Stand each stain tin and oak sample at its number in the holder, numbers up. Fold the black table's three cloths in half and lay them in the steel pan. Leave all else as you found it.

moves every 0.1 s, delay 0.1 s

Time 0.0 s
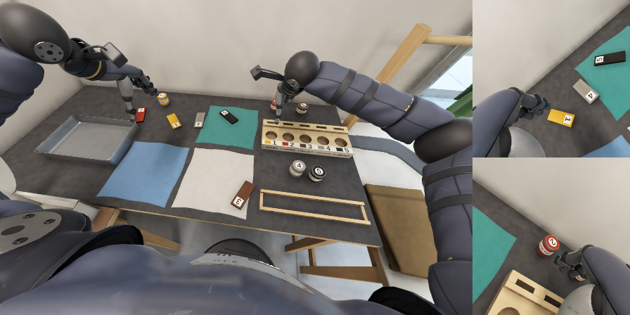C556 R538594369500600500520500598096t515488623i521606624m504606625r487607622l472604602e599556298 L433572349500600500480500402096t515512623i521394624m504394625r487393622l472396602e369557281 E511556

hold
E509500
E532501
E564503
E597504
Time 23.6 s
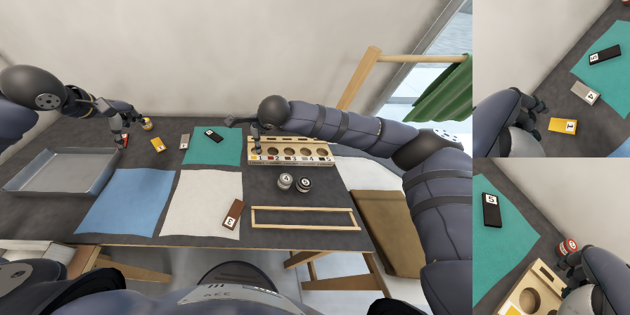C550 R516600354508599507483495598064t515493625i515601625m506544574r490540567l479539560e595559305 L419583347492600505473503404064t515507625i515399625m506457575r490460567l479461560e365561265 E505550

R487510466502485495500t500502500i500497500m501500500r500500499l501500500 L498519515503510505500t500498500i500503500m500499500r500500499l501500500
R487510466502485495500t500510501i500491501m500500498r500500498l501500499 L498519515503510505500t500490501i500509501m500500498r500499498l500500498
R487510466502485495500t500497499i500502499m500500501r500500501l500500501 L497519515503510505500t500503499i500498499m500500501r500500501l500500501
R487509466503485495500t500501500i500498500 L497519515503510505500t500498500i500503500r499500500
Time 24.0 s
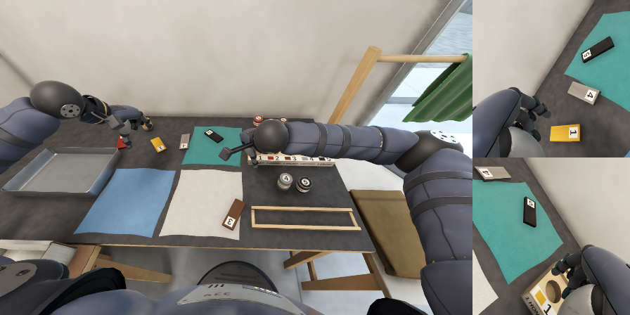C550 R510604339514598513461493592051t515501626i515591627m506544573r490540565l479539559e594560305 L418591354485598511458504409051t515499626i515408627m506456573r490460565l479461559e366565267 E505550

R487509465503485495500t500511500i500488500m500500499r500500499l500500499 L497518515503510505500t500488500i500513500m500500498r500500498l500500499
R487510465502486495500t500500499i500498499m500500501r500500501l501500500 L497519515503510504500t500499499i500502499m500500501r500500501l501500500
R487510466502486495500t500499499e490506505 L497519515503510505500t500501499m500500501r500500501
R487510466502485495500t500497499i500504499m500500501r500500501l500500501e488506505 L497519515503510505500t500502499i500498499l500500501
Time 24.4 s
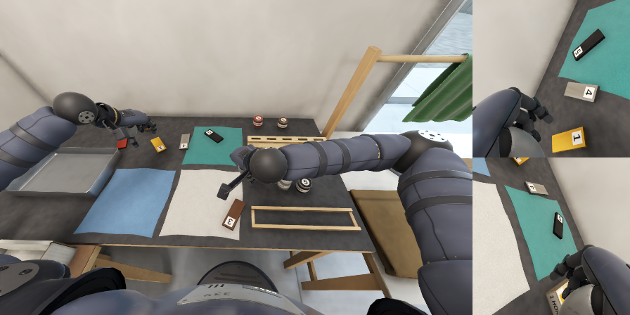C550 R504609324518596521441493581045t515505625i515586626m506543574r490540566l479539559e590562307 L416600361481597518444504417044t515494625i515414626m506457573r490460565l479461559e367570269 E505550

R488510466502485495500t500502500e486506505 L497519515503510505500t501488500i501513500m500500498r500500498l500500499
R488509466503485495500i500495500 L497519515503509505500t500497500i500503500m500499500r500500501l500500501
R487509466503485495500t500514500i501484500m500500498r500500498l500500498 L497519515503509505500t500498500i500502500m500500501r500500501l500500501
R487509466503486495500t500502500i500497500m500500501r500500499l501500500 L497519514503510504500i499496500m500500501r500500501l500500501
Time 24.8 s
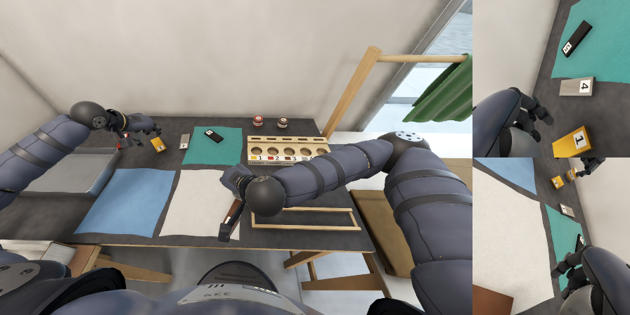C550 R499613310519594529424495564045t515505625i515586625m506544574r490540566l478539559e583564310 L415608368476594525433502426038t516490625i516418626m506456573r490460566l479461559e370574272 E505550

R489509469502487496500t500501499m500500501r500500501 L497517513503509504500
R490508472502488496500t500497500i500503500m500500501r500500501l500500501 L497515512503508504500t500499500
R492506477501490497500 L498512510502507503500t500496500i501506500
R494505483501493498500t500501500i500499500 L499509507501505502500t499499500i500501500
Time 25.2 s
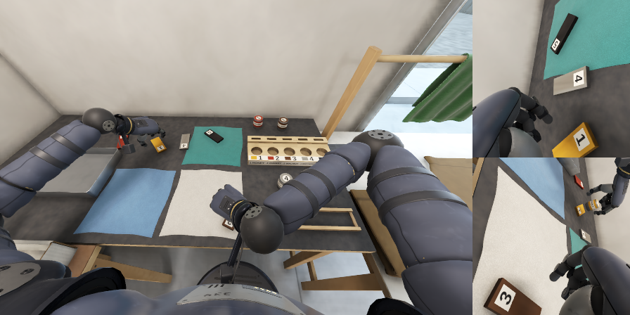C550 R494616297519591537413499548040t515508625i515583626m506544575r490540566l479539559e573565312 L413616374475591532423501436040t515491625i515416626m506456574r490460566l478461560e372578274 E505550

R497503491501496499500t500502500i500501500 L500504504501502502500t500492499i501508499m500500499r500500499l500500499
L500501501t500501500i500497500m500500501r500499500l501500500
Lm500500501r500500501
Lt500504500m500500501r500500501
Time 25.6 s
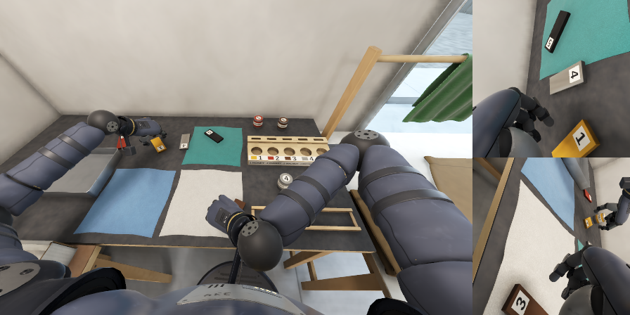C550 R493617294518590538410499544039t515510625i516583626m506544574r490540566l478539559e571566312 L413617376474591533421500438034t515487625i515420626m506456574r490460566l479461559e372579275 E505550

hold
L501503499
L502506499t500498500i500501500
L503511499500501499500t500499500i500500499
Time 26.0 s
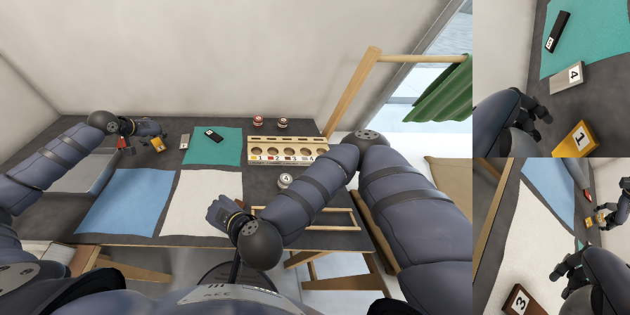C550 R493617294518591538410499544038t515510625i516583626m506544574r490540566l478539559e571566312 L413618375474591533421500438039t515490625i515417626m506456575r490460567l479461560e373579275 E505550

L503514499
L503516499t500501500
L502515500
L501512500i500500501
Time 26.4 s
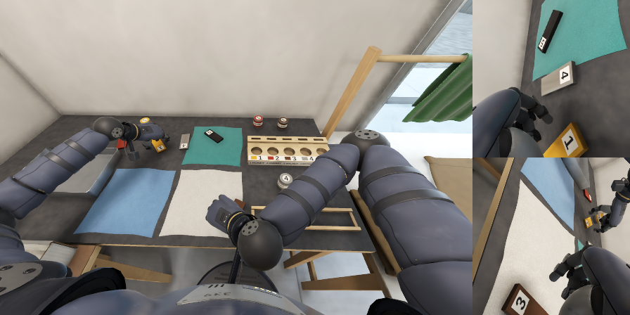C550 R493617294518591538410499544038t515510625i516583626m506544574r490540566l478539559e571566312 L415624375475591533421501439038t515489625i515417625m506456575r490460567l479461560e373581274 E505550

L500508500
hold
hold
hold
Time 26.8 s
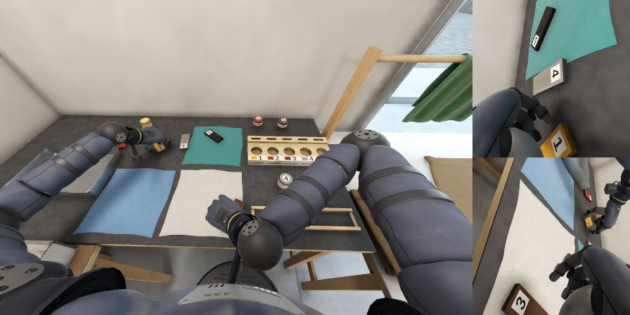C550 R493617294518591538410499544038t515510625i516583626m506544574r490540566l478539559e571566312 L414627375475591534421500439038t515490625i515417626m506456575r490460567l479461560e374582274 E505550

L501501500
hold
L500502499
L500502499
L500502500
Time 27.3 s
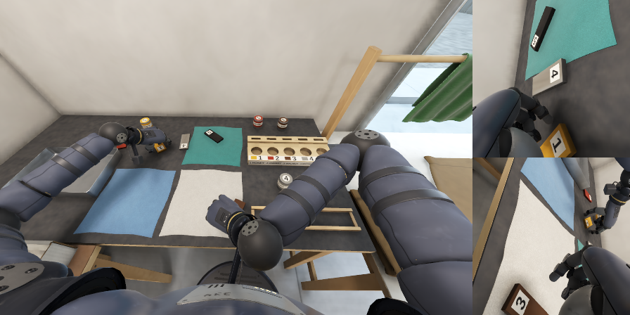C550 R493617294518591538410499544038t515510625i516583626m506544574r490540566l478539559e571566312 L415628375475591533421500439038t515490625i515417626m506456575r490460567l479461560e374582274 E505550

L500502500
L500503500
L501503500500500501500
L501502500
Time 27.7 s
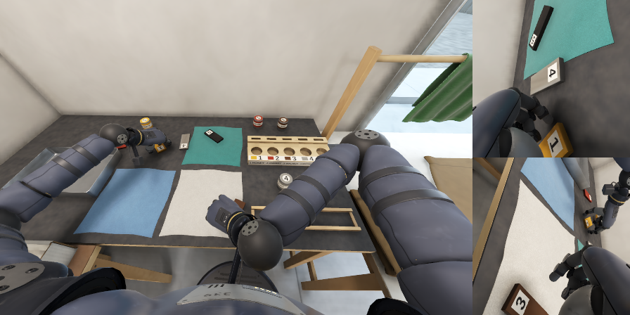C550 R493617294518591538410499544038t515510625i516583626m506544574r490540566l478539559e571566313 L414629375475591534421500439038t515490625i515417626m506456575r490460567l479461560e374583274 E505550

L500503500t500496500i500503500m500500499r500500499
Lt500491499i500507499m500500497r500500497l500500498
L500500500t501489499i501509499l500500497
Lt501492499m500500497r500500497
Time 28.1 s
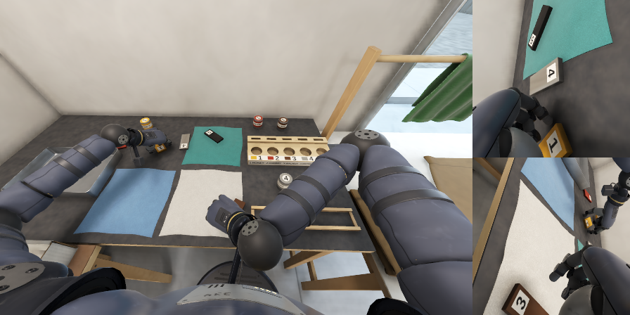C550 R493617294518591538410499544038t515510625i516583626m506544574r490540566l478539559e571566313 L415629375474591534421500439029t515483624i515422625m506456572r490460564l479461558e374583274 E505550

Lt501497500m500500497r500500497l501500497
Lm500500497r500500497
Lm500500497r500500497l501499498
Lm500500497r500500497l500500498
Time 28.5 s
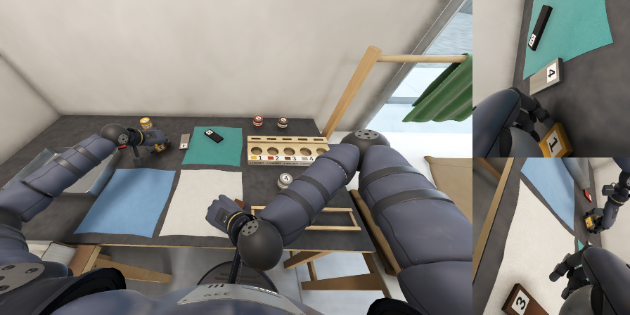C550 R493617294518591538410499544038t515510625i516583626m506544574r490540566l478539559e571566313 L415629375474591534421500439025t515480624i516426625m506456568r490460560l479460554e374583274 E505550

Lt500496500i500504500m500500497l500500498
Lt501488498i501512498m500500497r500499498l500500498
Lt501483497i501516497m500500497
Lm500499498r499499498l500499499
L500501500t501489498i501510498m500499498r499499498l500499499
Lt500494499i500506499
Li501506499r500499499l500499499
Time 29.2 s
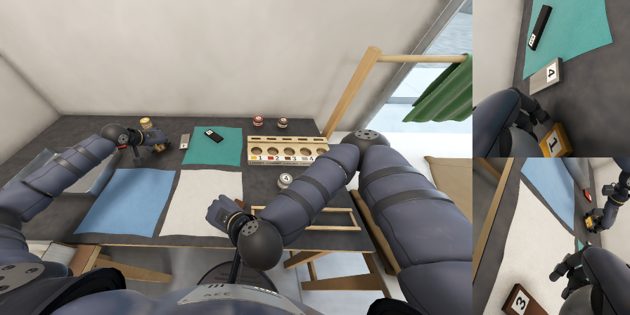C550 R493617294518591538410499544038t515510625i516583626m506544574r490540566l478539559e571566313 L415629375474591533421500439022t515478624i515427625m506455563r490458557l478459552e374583274 E505550

Lr500498499
Lt501493499i501507499
Lt501491499i501509499
Lt501489498i501511498
Lt501487498i502513498
L500499500t501485497i502515497
L500495500t501484496i502516496
L500490500t501487497i501513497
L500484500t501492499i501508499
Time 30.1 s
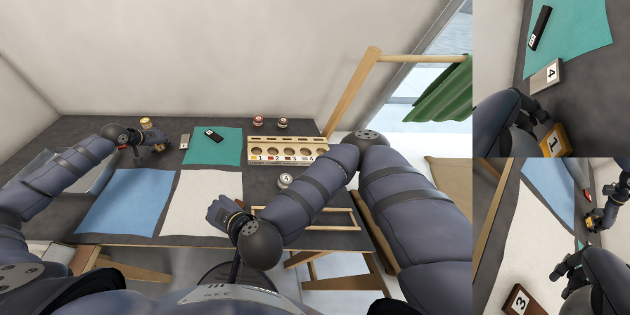C550 R493617294518591538410500544038t515510625i516583626m506544574r490540566l478539559e571566312 L415628375474591533421500439021t515477624i515428625m506455563r490457556l478458551e374582274 E505550

L500482500t500494499i500506499
L500482500i501506499
L500485500
L500488500
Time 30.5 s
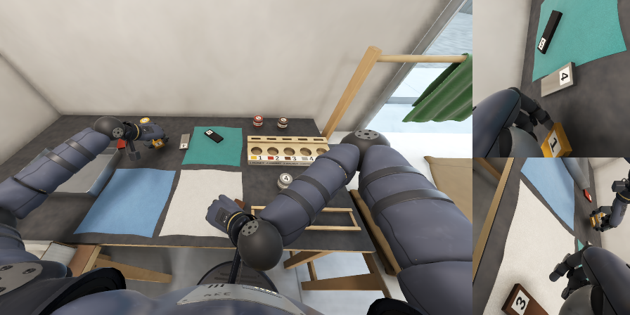C550 R493617294518591538410499544038t515510625i516583626m506544574r490540566l478539559e571566312 L415620375474591534421500439022t515478624i515427625m506455563r490457556l478458551e373580275 E505550

L500493500
L500497500
hold
hold
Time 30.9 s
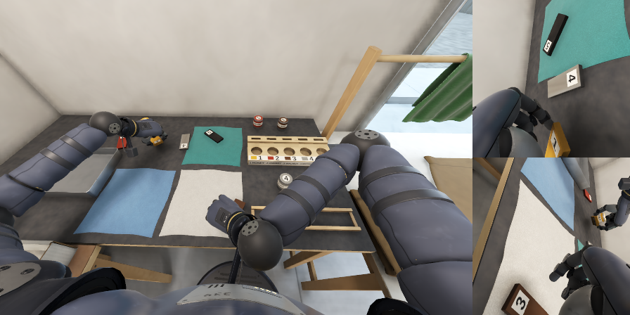C550 R493617294518591538410499544038t515510625i516583626m506544574r490540566l478539559e571566312 L415618375474591534421500439022t515478624i516427625m506455563r490457556l478458551e373579275 E505550

hold
Le498494500
L501500500e495485501
Le494482501
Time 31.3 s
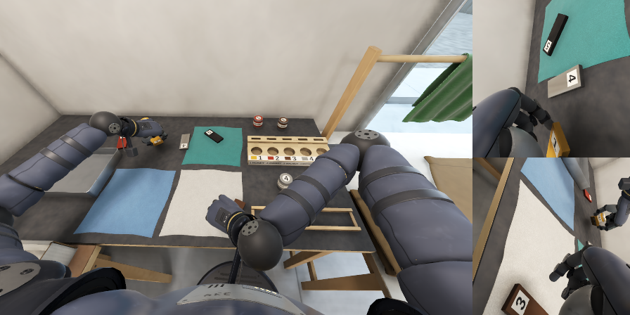C550 R493617294518591538410499544038t515510625i516583626m506544574r490540566l478539559e571566312 L415618375474591533421500439022t515478624i516427625m506455563r490457556l478458551e372576275 E505550

Le495483501
Le496484501
Le497483503
Le497484502
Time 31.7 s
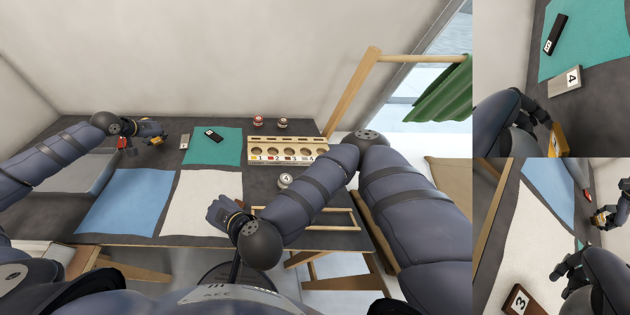C550 R493617294518591538410499544038t515510625i516583626m506544574r490540566l478539559e571566312 L415618375474591533421500439022t515478624i516427625m506455563r490457556l478458551e370569276 E505550

Le498484503
Le498487501
Le498488500
Le499487502
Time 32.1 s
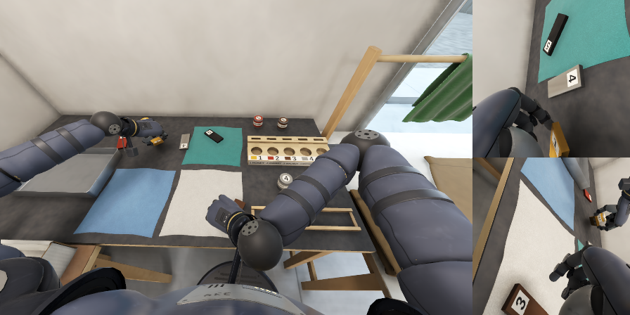C550 R493617294518591538410499544038t515510625i516583626m506544574r490540566l478539559e571566312 L415618375474591533421500439022t515478624i516427625m506455563r490457556l478458551e369563277 E505550

L500498500500499499500
L501494500501498498500
L503490500501496497500
L505485500502493495500
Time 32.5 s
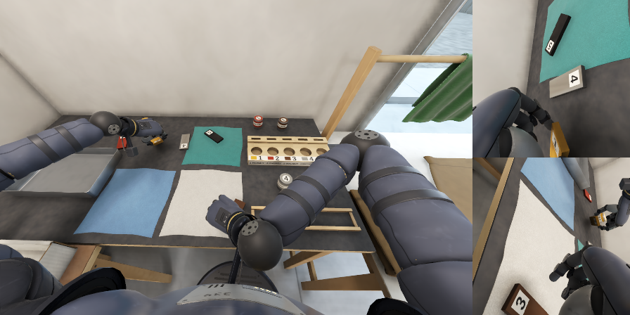C550 R493617294518591538410499544038t515510625i516583626m506544574r490540566l478539559e571566312 L415617375475591534422502437022t515478624i516427625m506455563r490457556l478458551e369561277 E505550

L506481501502491494500
L507479501502490494500
L508478501503490493500
L508479501503489493500
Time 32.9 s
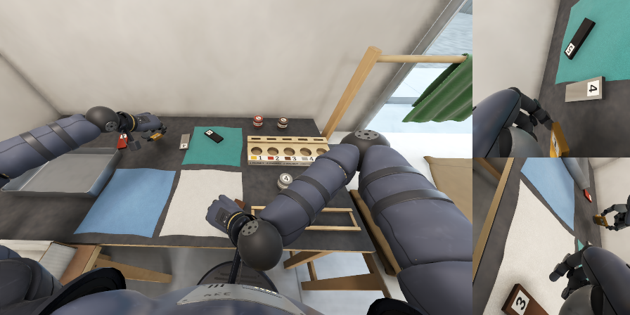C550 R493617294518591538410499544038t515510625i516583626m506544574r490540566l478539559e571566312 L418608376479592533432511427022t515478624i516427625m506455563r490457556l478458551e368560276 E505550

L509480501502489493500
L512483501502489493500
L514488501503489493500
L516492500503490493500
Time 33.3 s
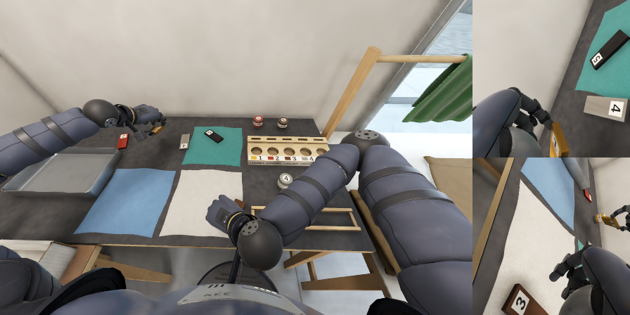C550 R493617294518591538410499544038t515510625i516583626m506544574r490540566l478539559e571566312 L423601376483593533447520418022t515478624i516427625m506455563r490457556l478458551e369560277 E505550

L518494500503490493500
L519496501503489493500
L520498501502489492500e506505511
L520498500502489492500e507505512
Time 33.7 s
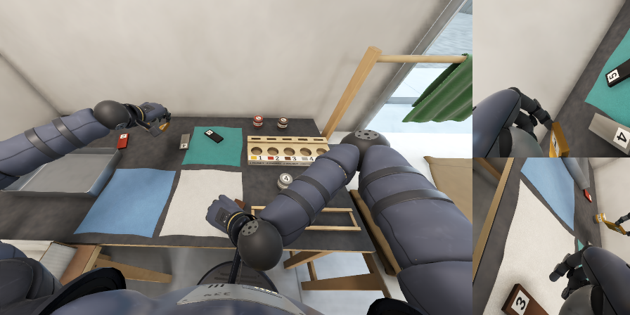C550 R493617294518591538410499544038t515510625i516583626m506544574r490540566l478539559e571566312 L431598376488593535464529411022t515478624i516427625m506455563r490457556l478458551e371562281 E505550

L520497501503489493500e509507514
L521498501503489493500e510508515
L520498500502489493500
L520498500502490493500
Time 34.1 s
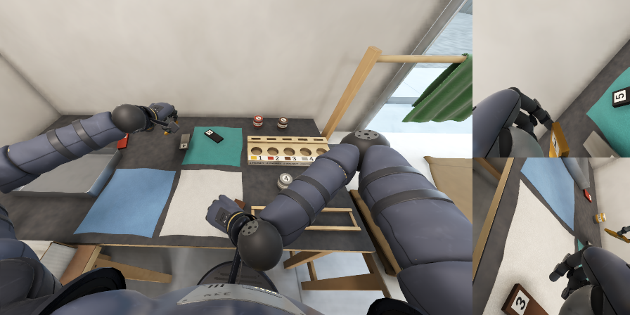C550 R493617294518591538410499544038t515510625i516583626m506544574r490540566l478539559e571566312 L440597377493593537483535408022t515478624i516427625m506455563r490457556l478458551e375565287 E505550

L520498501502490493500
L520498500502489493500t501494499
L521498500503489493500
L521498501503489493500
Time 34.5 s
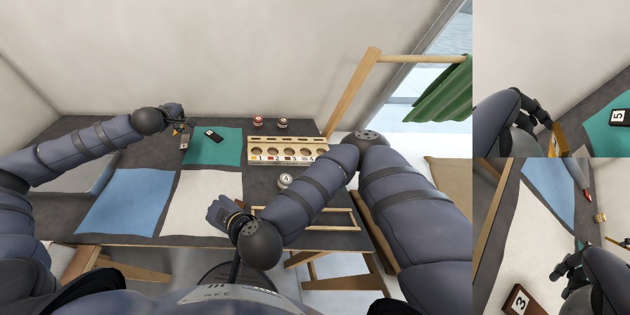C550 R493618294518591538410499544038t515510625i516583626m506544574r490540566l478539559e571566312 L448596377497592539502539408022t515478624i516427625m506455563r490457556l478458551e382570294 E505550

L521498501502489493500
L520498500502489493500
L520498500503489493500e521509517
L520498501503489493500e522507517
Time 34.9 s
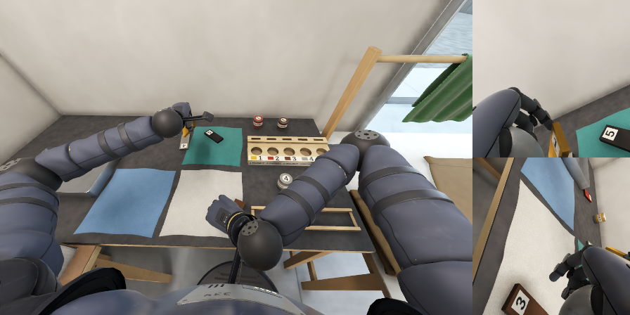C550 R493618294518591538410499544038t515510625i516583626m506544574r490540566l478539559e571566312 L457596377501591542522541411022t515478624i516427625m506455563r490457556l478458551e390575302 E505550

L521498501503489493500
L521498500502490494500
L521498500502490494500
L520498500503489493500
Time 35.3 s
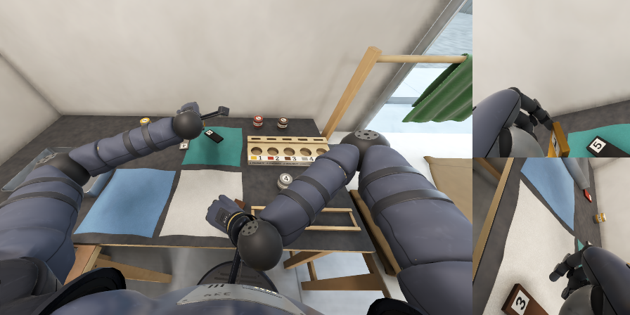C550 R493618294518591538410499544038t515510625i516583626m506544574r490540566l478539559e571566312 L467595378503589546540541418022t515478624i516427625m506455563r490457556l478458551e402579309 E505550

L520498500503489493500
L520498501502489493500
L521498501502489493500e528504512
L521498500503489493500
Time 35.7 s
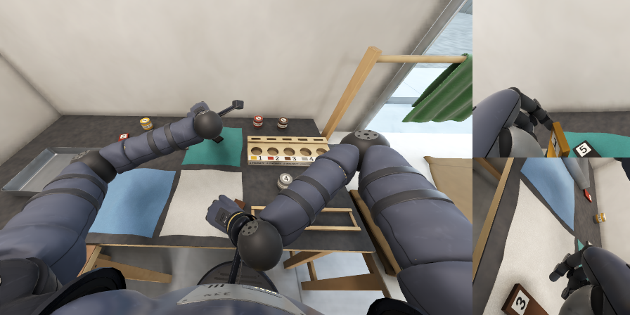C550 R493618294518591538410500544038t515510625i516583626m506544574r490540566l478539559e571566312 L476594378504587550557539428022t515478624i516427625m506455563r490457556l478458551e414582314 E505550

L520497500503489493500
L520498500502490493500
L521498501502490493500
L522498500503490493500e526490510
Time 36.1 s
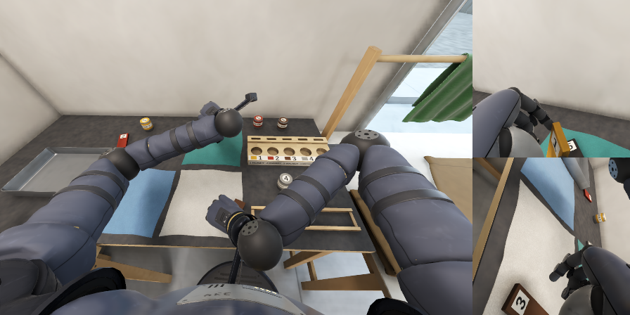C550 R493617294518591538410499544038t515510625i516583626m506544574r490540566l478539559e571566312 L484593378505584554572534440022t515478624i516427625m506455563r490457556l478458551e427584317 E505550

L523499500503490493500e518455519
L520498501502489493500t501492499i501508499e516437521
L517497501502488492500t501490498i501510498e521449514
L519497500502489492500t501488498i501512498e527465508
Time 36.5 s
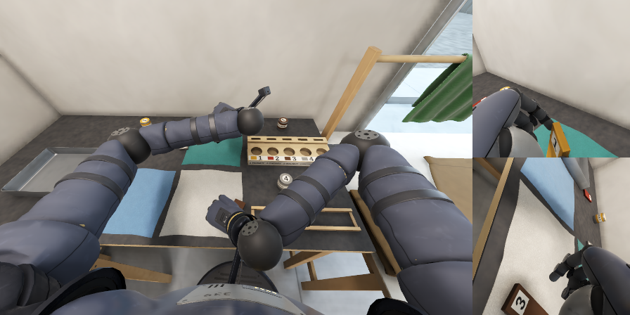C550 R493617294518591538410500544038t515510625i516583626m506544574r490540566l478539559e571566312 L494592379505581559584528454022t515478624i516428625m506455563r490457556l478458551e436564324 E505550

L520497500502489493500t501486497i501513497e527476504
L521497500502489493500t501484497i501515497e530480502
L521498500502490492500t501489498i501510498e528486500
L522499500502490492500t501488498i501511498e528492498
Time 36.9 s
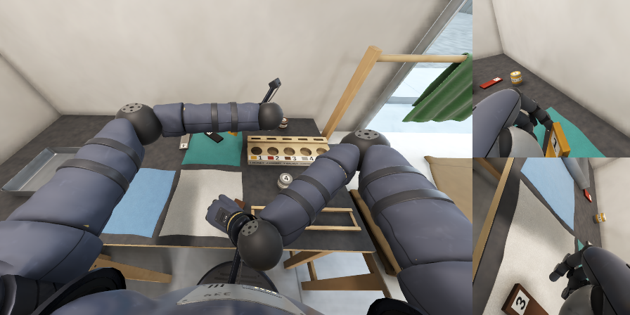C550 R493617294518591538410500544038t515510625i516583626m506544574r490540566l478539559e571565312 L503591379504578563593520470021t516478624i515428625m506455563r490457556l478458551e449555325 E505550

L523502501502489493500t500490498i501511498e531496496
L524506501502489493500t500492498i501508498e535501495
L525508502502490493500t500490498i501510498
L524509502502491493500t501488498i502511498
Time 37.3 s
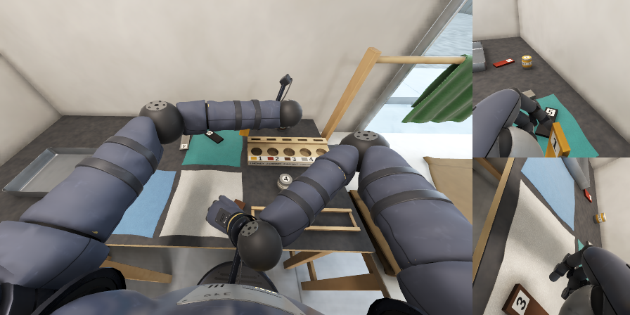C550 R493617294518591538410499544038t515510625i516583626m506544574r490540566l478539559e571566313 L513593380502576565599509486022t515478624i515428625m506455563r490457556l478458551e464555323 E505550

L521509502502492494500t501486497i502513497
L517508501502494496500t501485497i502515497
L511505500502496497500t501484496i501516496
L505502500t501488498i501511498
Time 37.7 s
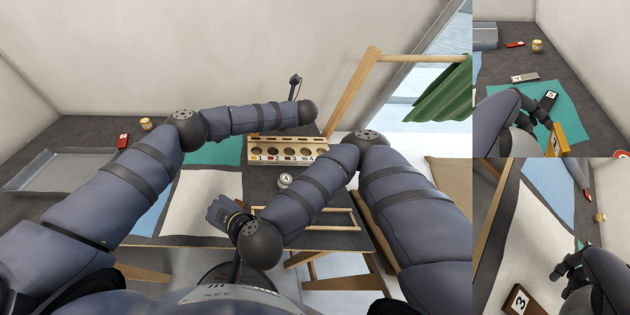C550 R493617294518591538410499544038t515510625i516583626m506544574r490540566l478539559e571566313 L521596381500574568600502498021t515478624i516428625m506455563r490457556l478458551e474558319 E505550

Lt501494499i501506499
Li501506499
hold
L500500500
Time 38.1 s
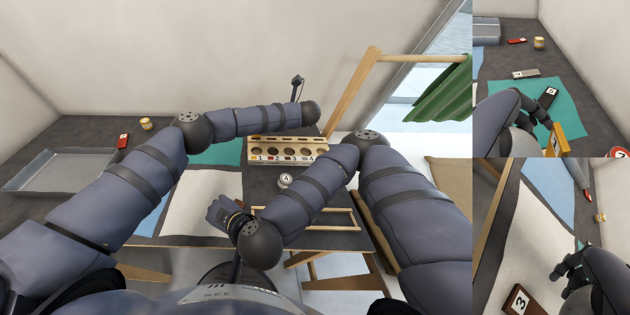C550 R493617294518591538410499544038t515510625i516583626m506544574r490540566l478539559e571566312 L522596381500573568600501498022t515478624i515428625m506455563r490457556l478458551e475559319 E505550

L500502500
L500503500
L500504500501500500500
L500505500502500500500
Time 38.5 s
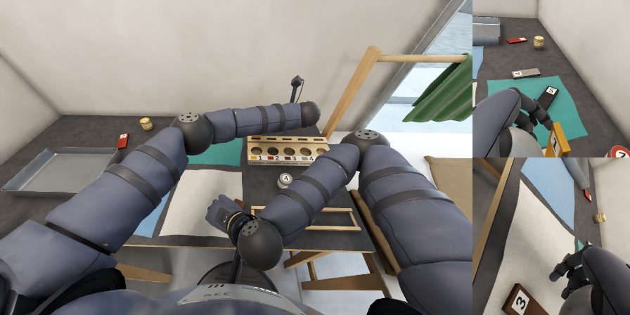C550 R493617294518591538410499544038t515510625i516583626m506544574r490540566l478539559e571566312 L522597381500573568600501498022t515478624i515427625m506455563r490457556l478458551e475559319 E505550

L500504500
L500502500
hold
hold
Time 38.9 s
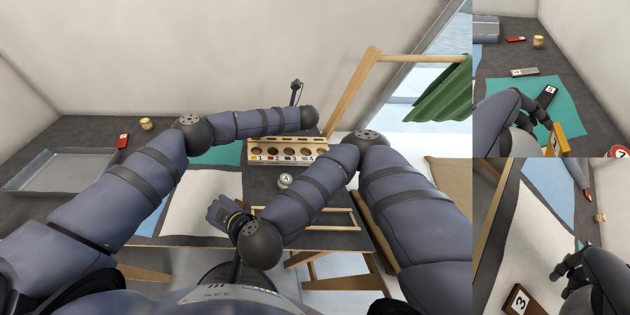C550 R493617294518591538410499544038t515510625i516583626m506544574r490540566l478539559e571566312 L522599381500572569600501498022t515478624i515427625m506455563r490457556l478458551e475560319 E505550

hold
L500501499
L500502499501499500500
L500503500
L500503500
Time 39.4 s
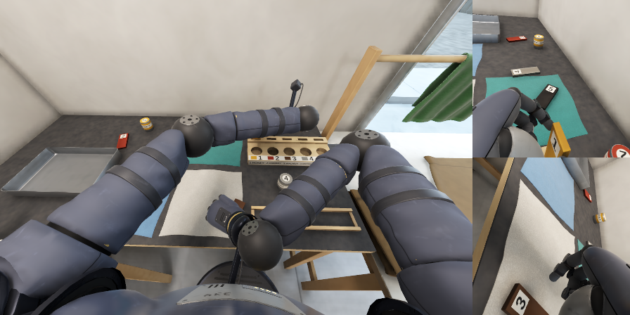C550 R493617294518591538410499544038t515510625i516583626m506544574r490540566l478539559e571566312 L522599381500572570600501499022t515478624i515427625m506455563r490457556l478458551e475561319 E505550

L500502500
L500502500
L500502500
L500503499
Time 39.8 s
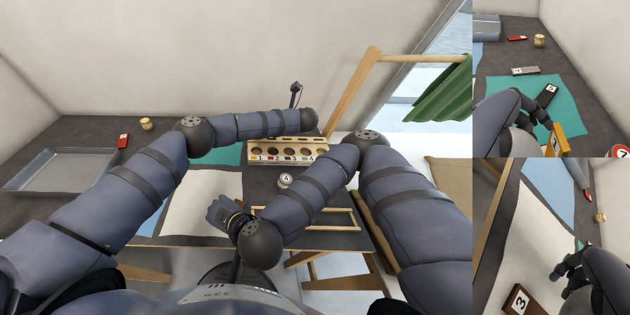C550 R493617294518591538410499544038t515510625i516583626m506544574r490540566l478539559e571566312 L522601381500572570600501499022t515478624i515427625m506455563r490457556l478458551e475562319 E505550

L500503499t499493499
L500502500
L500501500
hold
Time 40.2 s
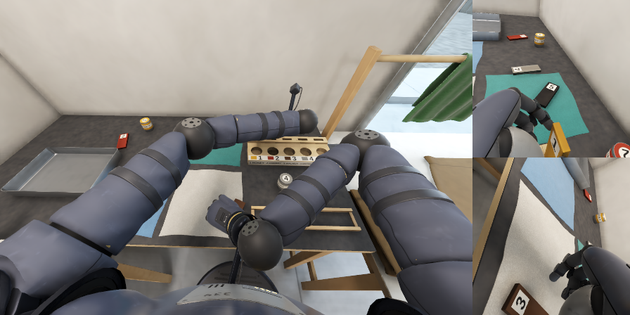C550 R493617294518591538410499544038t515510625i516583626m506544574r490540566l478539559e571566312 L522602381500572570600501499022t514478624i515428625m506455563r490457556l478458551e475562318 E505550

hold
hold
L500501500
L500503500
L500504500
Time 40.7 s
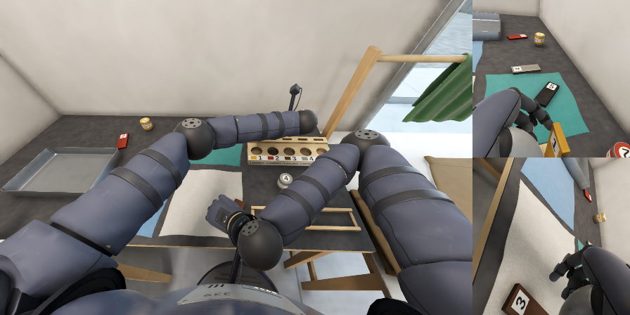C550 R493617294518591538410499544038t515510625i516583626m506544574r490540566l478539559e571566312 L522603381500572570600501499022t514478624i515428625m506455563r490457556l478458551e475563318 E505550

L500504500
L500504500
L500504500
L500505500t502493499
